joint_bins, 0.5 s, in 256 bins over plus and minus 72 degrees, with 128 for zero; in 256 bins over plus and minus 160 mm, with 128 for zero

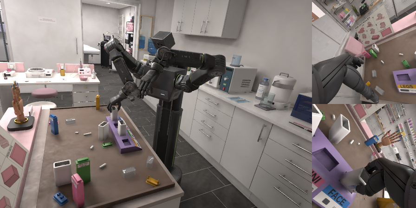R joints 131 12 -139 131 81 -73 132, 405 -142 947, -12 -23 -97, 87 -49 0, 31, tips 12 18 104, 18 61 105, 3 61 105, -10 61 103, -23 61 91. L joints 141 47 -120 104 95 -69 54, 533 200 1184, 0 0 -100, -100 0 0, 81, tips 13 10 103, 18 -89 104, 3 -90 105, -11 -90 102, -24 -88 86. Torso joints 704. Base. Camera 1205 694 1452, -79 -50 -35, -57 82 10

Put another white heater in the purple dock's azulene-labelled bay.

127 128 127 128 127 128 129 51 128 128 128 128 128 128 128 128 128 128 128 128 128 128 128 128 128 128 128 128 128 128 255 128 128 128 128 128 128 128 128 128 128 128 128 128 128 128 128 128 128 128
